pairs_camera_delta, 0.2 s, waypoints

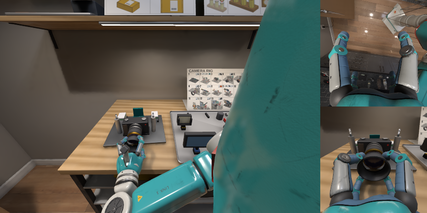R -108 148 426, -11 -44 89, 71 60 38, 54, tips 0 -33 122, 34 0 122, 0 34 122, -34 0 122. L -447 -73 -376, 0 88 47, 57 -39 72, 126, tips 0 73 123, 73 0 123, 0 -73 123, -73 0 123. Base. Head -55 28. Camera 386, 0 -88 -47

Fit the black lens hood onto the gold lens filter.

R: position x=+0 y=-2 z=+5 rotation rx=+0.6 ry=+0.0 rz=+0.5 grip=-15 thumb thumb_x=+0 thumb_y=+19 thumb_z=-7 index index_x=-27 index_y=-1 index_z=-10 middle middle_x=+0 middle_y=-26 middle_z=-9 ring ring_x=+27 ring_y=-1 ring_z=-10 | L: position x=+0 y=+0 z=+0 | base forward=+0 left=+0 turn_left=+0.0
